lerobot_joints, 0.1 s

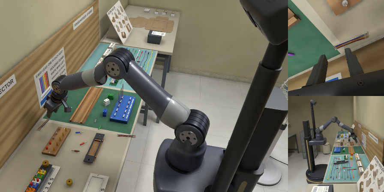R joints 14 64 54 -2 37 3, 727 -171 67, 39 -12 -91, 28 96 -1, 36. Torso joints 516. Base. Camera 175 737 922, 9 -80 -59, -98 -16 8
{"j1.pos": 14.0, "j2.pos": 64.1, "j3.pos": 54.4, "j4.pos": -2.0, "j5.pos": 37.2, "j6.pos": 3.3, "grip.pos": 33, "t1.pos": 516.4, "forward.pos": 0.0, "left.pos": 0.0, "turn_left.pos": 0.0}

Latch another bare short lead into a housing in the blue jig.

{"j1.pos": 13.6, "j2.pos": 66.1, "j3.pos": 50.9, "j4.pos": -1.9, "j5.pos": 38.3, "j6.pos": 3.7, "grip.pos": 1, "t1.pos": 516.4, "forward.pos": -0.1, "left.pos": 0.2, "turn_left.pos": 0.0}
